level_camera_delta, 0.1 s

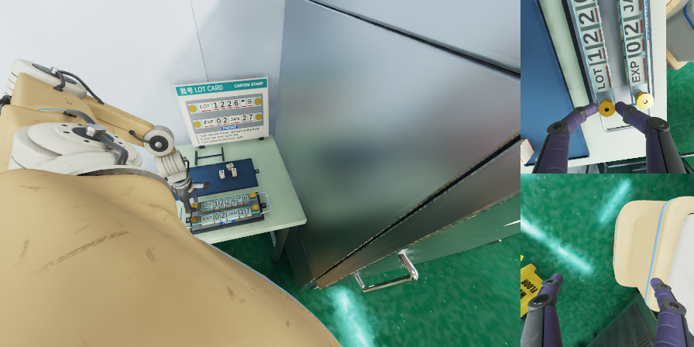R 212 923 -296, 0 100 0, -73 0 68, 126, tips 0 -74 146, 0 74 147. L -255 604 341, 0 100 0, 6 0 -100, 23, tips 0 19 146, 0 -20 147. Base. Head 43 50. Camera 1519, 0 77 64, 100 0 0

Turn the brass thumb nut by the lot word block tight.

R500500500t500500500i500500500 L500500500501495500483t500491496i500512496
